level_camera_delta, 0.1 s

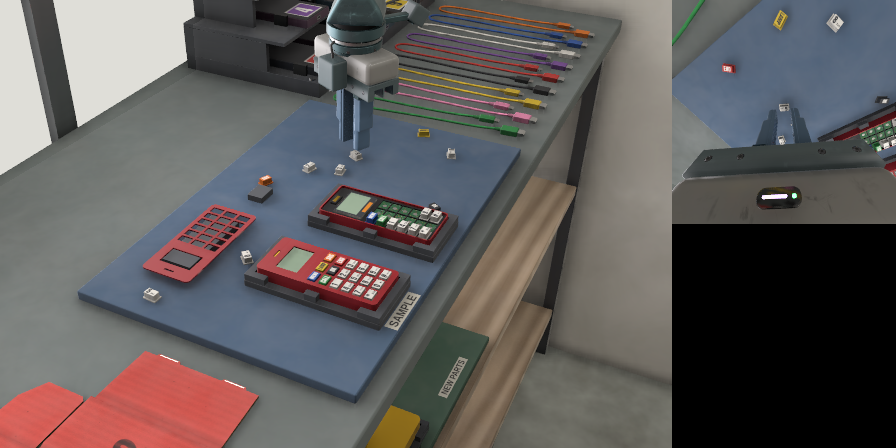R 24 509 939, 0 100 -1, 59 0 -81, 19. Camera 556, 0 57 82, 100 0 0

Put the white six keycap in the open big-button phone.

R500502499500500500500
